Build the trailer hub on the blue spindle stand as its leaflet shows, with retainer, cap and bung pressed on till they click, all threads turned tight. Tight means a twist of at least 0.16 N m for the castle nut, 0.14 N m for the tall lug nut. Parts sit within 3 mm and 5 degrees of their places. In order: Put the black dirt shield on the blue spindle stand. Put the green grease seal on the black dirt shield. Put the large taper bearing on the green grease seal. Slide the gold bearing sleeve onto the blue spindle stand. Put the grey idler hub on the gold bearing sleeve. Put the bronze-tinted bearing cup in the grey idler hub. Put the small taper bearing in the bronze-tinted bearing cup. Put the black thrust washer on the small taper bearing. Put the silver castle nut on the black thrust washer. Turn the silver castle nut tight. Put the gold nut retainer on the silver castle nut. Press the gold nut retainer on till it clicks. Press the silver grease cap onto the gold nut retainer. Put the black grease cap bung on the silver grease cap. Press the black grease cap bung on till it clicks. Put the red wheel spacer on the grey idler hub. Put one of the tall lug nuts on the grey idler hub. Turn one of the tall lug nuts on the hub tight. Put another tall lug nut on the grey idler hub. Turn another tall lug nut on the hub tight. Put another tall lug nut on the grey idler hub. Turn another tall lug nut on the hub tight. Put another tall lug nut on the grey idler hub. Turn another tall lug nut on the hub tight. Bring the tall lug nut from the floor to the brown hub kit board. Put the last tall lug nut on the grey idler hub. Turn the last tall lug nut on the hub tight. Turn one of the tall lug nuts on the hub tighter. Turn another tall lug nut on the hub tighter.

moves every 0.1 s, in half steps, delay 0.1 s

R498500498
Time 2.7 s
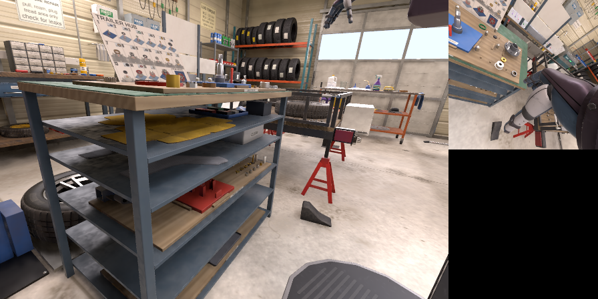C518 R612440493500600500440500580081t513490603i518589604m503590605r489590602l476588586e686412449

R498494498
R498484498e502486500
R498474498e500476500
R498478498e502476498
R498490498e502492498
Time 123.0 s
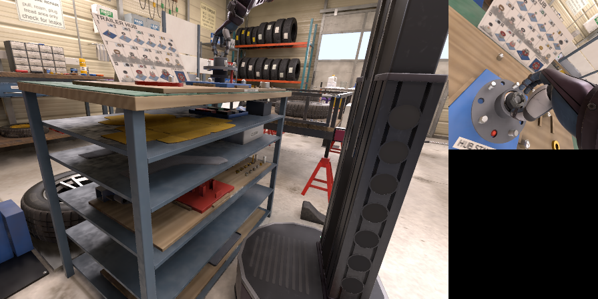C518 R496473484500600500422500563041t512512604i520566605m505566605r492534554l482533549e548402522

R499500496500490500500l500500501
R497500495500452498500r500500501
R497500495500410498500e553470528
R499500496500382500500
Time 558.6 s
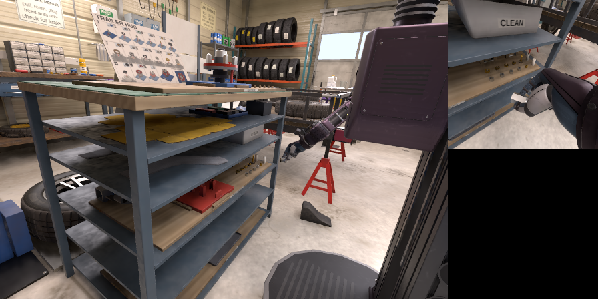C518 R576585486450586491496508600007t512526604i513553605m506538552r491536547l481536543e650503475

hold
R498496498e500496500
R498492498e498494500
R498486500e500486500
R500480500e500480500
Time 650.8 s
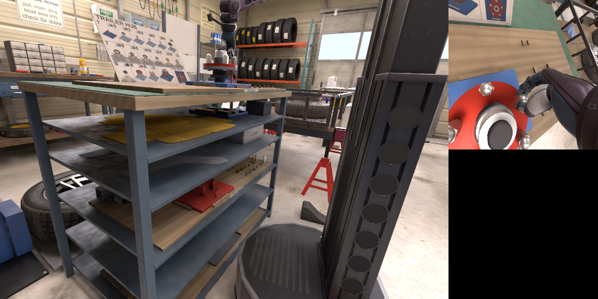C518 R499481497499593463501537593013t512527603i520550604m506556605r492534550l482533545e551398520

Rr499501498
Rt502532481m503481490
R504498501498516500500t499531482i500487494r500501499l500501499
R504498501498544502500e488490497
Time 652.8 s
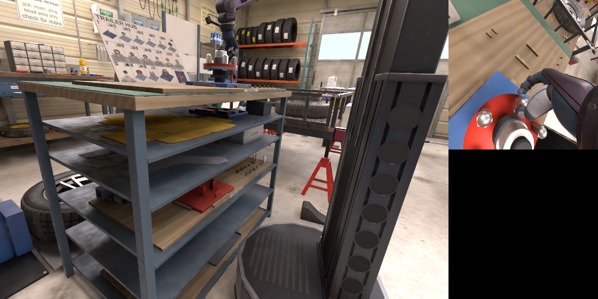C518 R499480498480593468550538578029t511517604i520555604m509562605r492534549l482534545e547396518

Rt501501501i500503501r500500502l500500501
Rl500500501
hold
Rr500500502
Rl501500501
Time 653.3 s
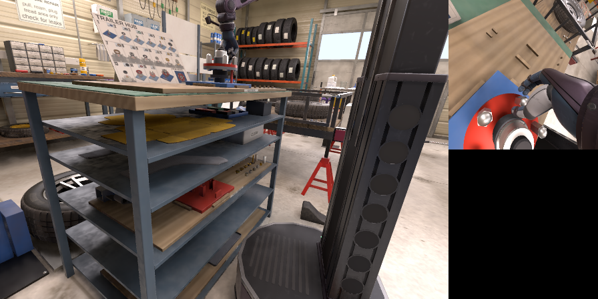C518 R499480498480592468549538578032t512517605i520561605m506561606r492534553l481533548e547396518

R503498495500476500500r500500502l501500501
R506498491502436498500l500500501
R504498491502400498500l500500501e508482510
R499500494502384500500e506478510
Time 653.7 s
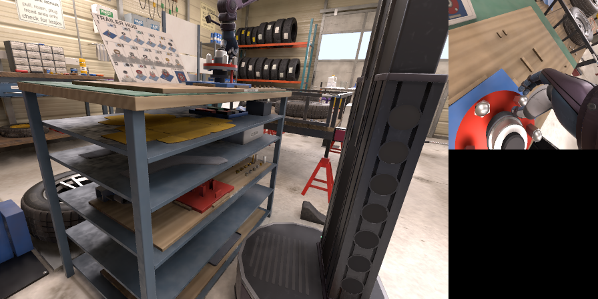C518 R499480498488593465529537588032t512517605i520561605m506561606r492534555l482533549e548396519

R495498495500380500500
R495498495500380500500
R495498493500380500500e510480510
R496500491500380500500
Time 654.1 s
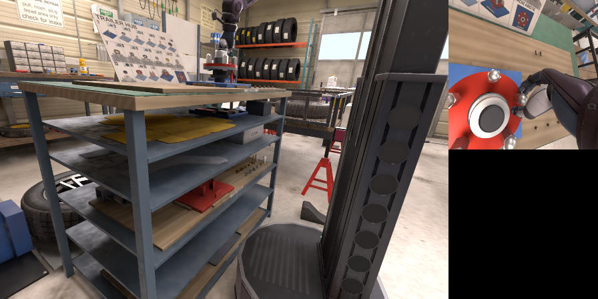C518 R499480497517593467459537583032t512517605i520561605m506561606r492534555l482533549e549392521

R496498489500380500500
R498498491500380500500
R500498490500382500500
R502498490500382500500e503494503
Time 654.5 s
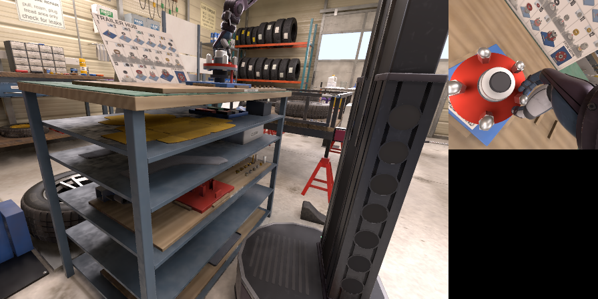C518 R499480496536593488412538529032t512517605i520561605m506561606r492534555l482533549e549388522

R502500490500404500500t500512500i500488500m500488500e502502500
R501500496500444500500t501511498i500495499m499494498e504504501
Rt500505499i500496499m499495499
R502498498t500507498i499496499m499494498
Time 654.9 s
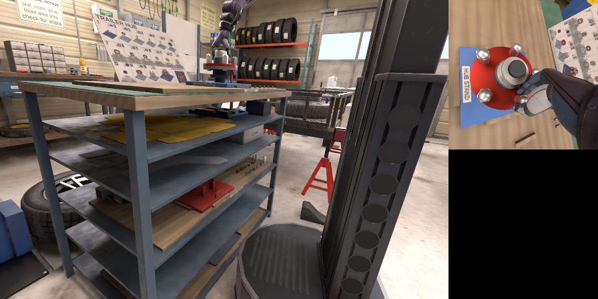C518 R499480496537593508409538481018t513525604i520554605m505556605r492534555l482533549e549388522

Rt502522492i498488497m500487496r500500498l500500499
Rt504535482i497481493m499480491l500500498
R500498498500516500500t505538478i498482492m499477488r500500498l501500498
R500498500500546500500t504537478r500500498l501501498
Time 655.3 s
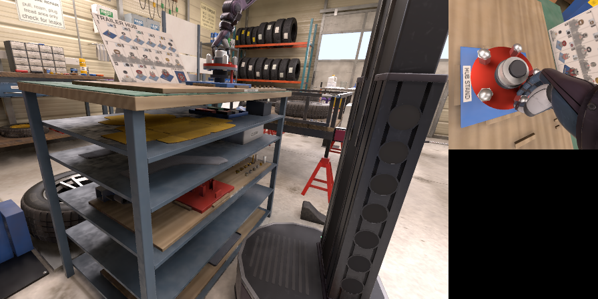C518 R499480496536593508409537481012t514527604i519549604m501554605r492534553l482533548e550388522

R500498502500572498500m503478488r500500498l501501498
R498500500500582498500i494493497m501476487r500500498
R498500498500566498500t503532483i495497499m501478490r500500498l500500498
R498500498500538498500t503524489i497500500m501481492r500500498
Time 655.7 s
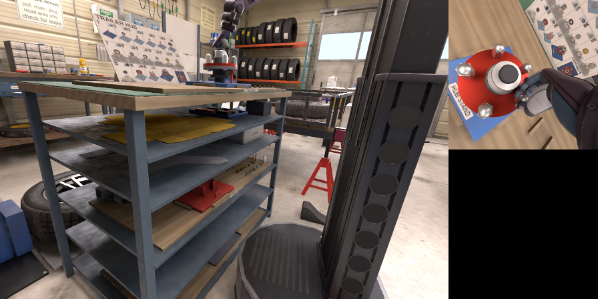C518 R499480496536593492409537521008t510529603i521542602m503557606r492534551l483534546e552390522

Rt506522490i499501500m503482492r500500498l500500498
Rt507524489i499499499m504478489r500500498
Rt507525488i499498499r500501498l500501498
Rt507526488m498475489
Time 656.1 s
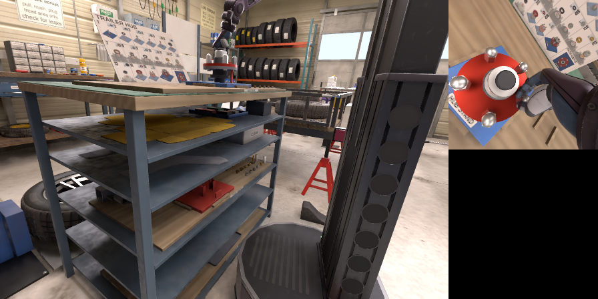C518 R499480495535593488412537530009t509529603i519543602m510558606r492534548l482534543e552392522

R502500502500506498500t508527487i499498499m494476489
R501500504500530498500r499501499e498498500
R501500506498558498500
R499500506498578498500
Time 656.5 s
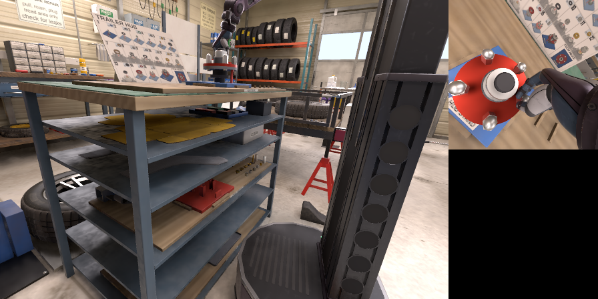C518 R499480495533593484416536540008t509529603i519542602m508558606r492535547l482535543e552392522

R498500508500578498500t510527487i499499500
R501500506500554498500
Rt509527487i500498500m494475488
Rt500516492i499492496m496486494
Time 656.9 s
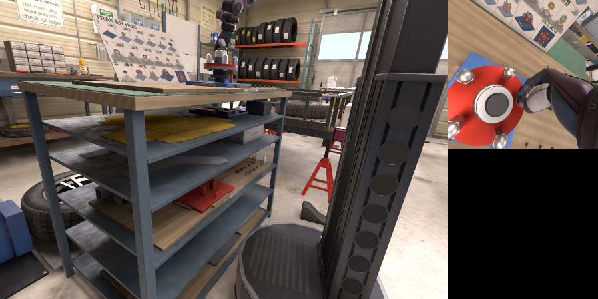C518 R497480496523593472439536570000t516542599i519547604m508550604r491536547l482535543e552394521

Rt499506497i499490496m497491496
Rt499501500i499492497m498494498
R511498496t498496502i499495499m499496499
R504500499t498494503i499497499m500496499
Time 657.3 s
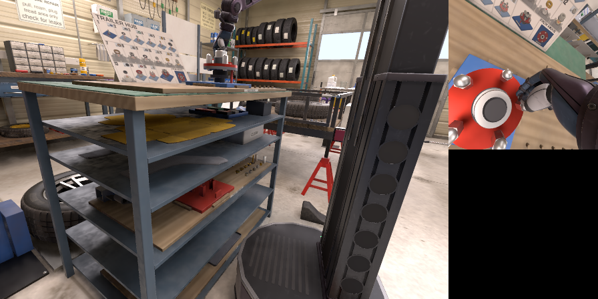C518 R497480496523593472440537571000t516543599i520548605m505549605r491536547l482535543e552394521

R500492500t498493503i499498500m500497499
R500478500t498493502i500499499m499498499l500500501
R500462498t497494502m499498499r500500501l500499502e501478506
R502454498i500499500m500498500r500499503e502470509
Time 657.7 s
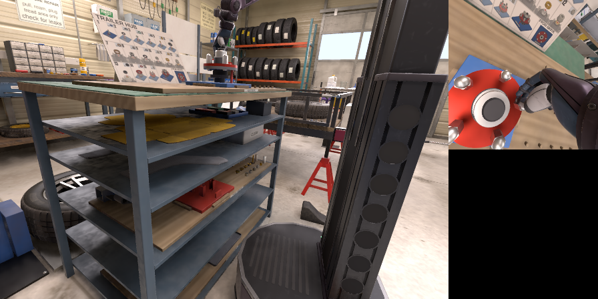C518 R497478497524593471440537571000t515536602i519547604m505549605r491536547l482535543e551393521

R503460497t498500501l501499502e506472510
R503476497t499496502i500503501m500502501r500499506l501499505e505488505
hold
R500498498t500496501
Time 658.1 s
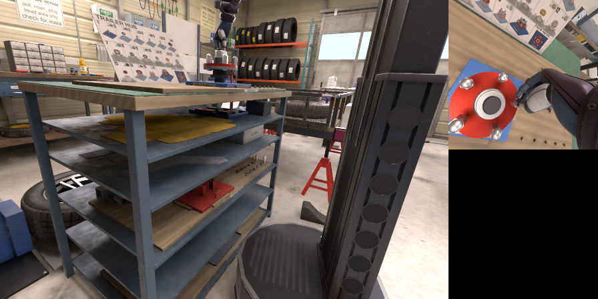C518 R497471496524593472440537571003t513532604i519548605m505548605r491534552l482533547e552389523

Rt500498500r500500502
Rl500500501
hold
hold
R508494502500514500500t500488500i500512500m500512500
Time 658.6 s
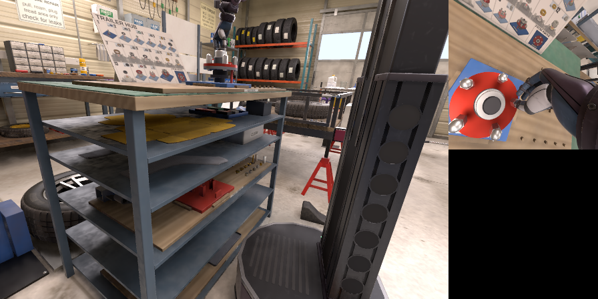C518 R497471497524593471440537571008t513529604i520549605m505550605r491534555l482533550e552389523

R514490503500528500500
R516500503500532500500
R512514503500524500500
R508516502500514500500
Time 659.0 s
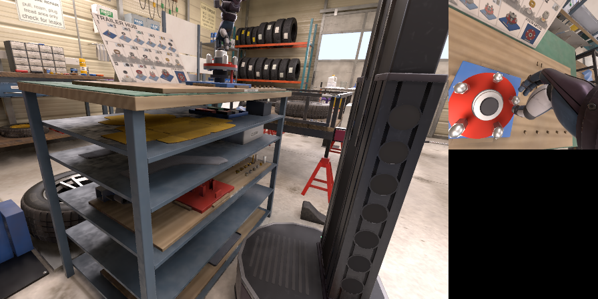C518 R499471497519593468452537579030t513518604i520561605m505561605r491534555l482533550e553389523

hold
hold
hold
R501514494500502500500
R502530492
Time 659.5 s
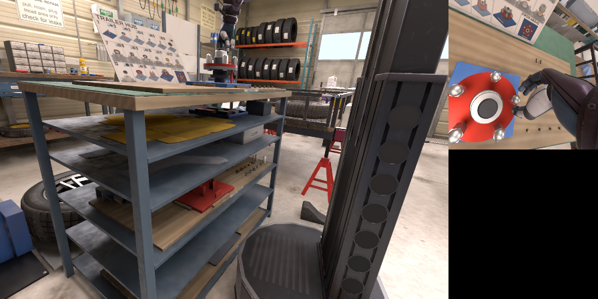C518 R499473498518593467455538581031t513518604i520561605m505562606r491534555l482533550e554390523

R501540494
R501536496t500507500i500494500m500494500
R500522498502502500500t500512500i500488500m500488500
Rt500505500i500495500m500495500
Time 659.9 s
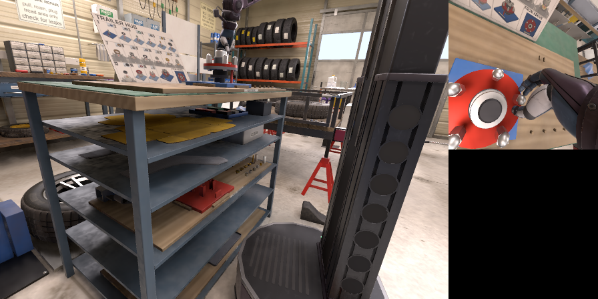C518 R499479497518593467456538581029t513519604i520560605m505560606r491534555l482533550e552394522

R500500498t501511497i500496499m500495498r500500499l500500499
Rt503526489i499491496m500489494r500500498l500500498
R500500498t505538479i498483493m499482490
R500500498500504500500t504537479i498484493m499480489r500500498l501500498
